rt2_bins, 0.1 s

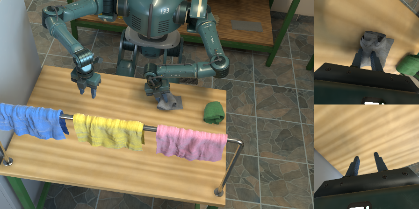R 532 -206 1004, 0 0 -100, 25 97 0, 43. L 371 107 825, -4 33 -94, -9 94 33, 25. Base. Camera 1476 117 2210, -61 -2 -79, -12 99 7

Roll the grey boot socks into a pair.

0 128 128 128 128 128 128 155 128 129 128 131 128 128 203 128 128 128
